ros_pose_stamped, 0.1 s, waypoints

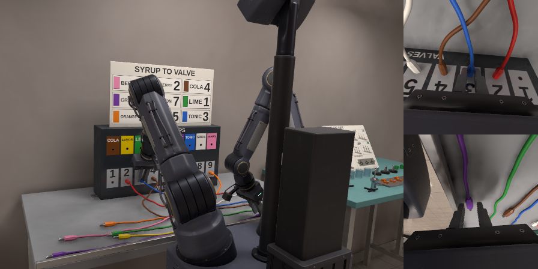R 241 -196 26, 3 -54 -84, 100 5 0, 25. L 623 116 82, 51 0 -86, 0 100 0, 14. Base. Camera -672 622 475, 85 -51 -14, -51 -86 5
right_pose: {position: {x: 0.2408, y: -0.1964, z: 0.0259}, orientation: {x: 0.660, y: 0.697, z: -0.193, w: 0.202}}
right_gripper: {position: 0.0250}
left_pose: {position: {x: 0.6227, y: 0.1155, z: 0.0818}, orientation: {x: 0.000, y: 0.965, z: 0.002, w: 0.262}}
left_gripper: {position: 0.0145}
base: {forward: 0.0000, left: 0.0000, turn_left: 0.000}

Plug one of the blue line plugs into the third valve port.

right_pose: {position: {x: 0.2412, y: -0.1963, z: 0.0178}, orientation: {x: 0.660, y: 0.698, z: -0.192, w: 0.201}}
left_pose: {position: {x: 0.6275, y: 0.1161, z: 0.0820}, orientation: {x: -0.006, y: 0.962, z: 0.001, w: 0.273}}
left_gripper: {position: 0.0000}
base: {forward: 0.0005, left: -0.0001, turn_left: 0.000}
